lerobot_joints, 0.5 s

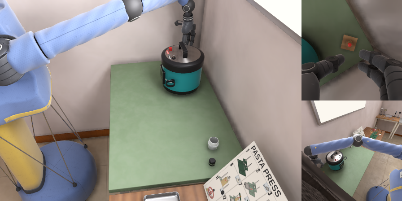R joints 104 -8 -121 38 -72 33 98, 1033 111 154, 9 7 -99, 74 67 12, 30, tips 0 -27 176, 15 25 178, -15 26 178. Torso joints 577. Base. Camera 393 -1173 916, 21 72 -66, 95 -31 -3
{"j1.pos": 104.0, "j2.pos": -7.7, "j3.pos": -121.1, "j4.pos": 38.3, "j5.pos": -72.2, "j6.pos": 33.1, "j7.pos": 97.5, "grip.pos": 20, "thumb_x.pos": 0.0, "thumb_y.pos": -27.0, "thumb_z.pos": 176.2, "index_x.pos": 15.2, "index_y.pos": 25.3, "index_z.pos": 178.0, "middle_x.pos": -15.2, "middle_y.pos": 25.5, "middle_z.pos": 177.9, "t1.pos": 577.0, "forward.pos": 0.0, "left.pos": 0.0, "turn_left.pos": 0.0}

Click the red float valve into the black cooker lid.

{"j1.pos": 99.3, "j2.pos": -7.5, "j3.pos": -120.1, "j4.pos": 38.1, "j5.pos": -68.9, "j6.pos": 28.5, "j7.pos": 101.0, "grip.pos": 20, "thumb_x.pos": 0.0, "thumb_y.pos": -27.2, "thumb_z.pos": 176.3, "index_x.pos": 15.2, "index_y.pos": 25.1, "index_z.pos": 178.3, "middle_x.pos": -15.2, "middle_y.pos": 25.9, "middle_z.pos": 178.0, "t1.pos": 578.2, "forward.pos": 0.1, "left.pos": 0.0, "turn_left.pos": 0.0}
